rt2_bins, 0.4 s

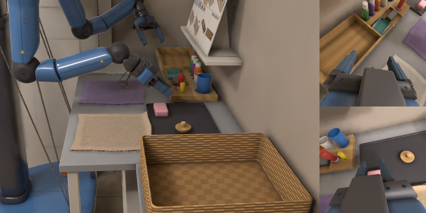R 530 -216 92, 78 1 -62, 1 -100 0, 38. L 520 323 127, 36 -56 -74, -84 -54 0, 94. Base. Camera 361 -1495 624, 10 90 -42, 99 -9 4

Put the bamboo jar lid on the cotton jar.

0 129 57 120 128 111 128 162 128 128 128 128 128 128 0 128 128 128
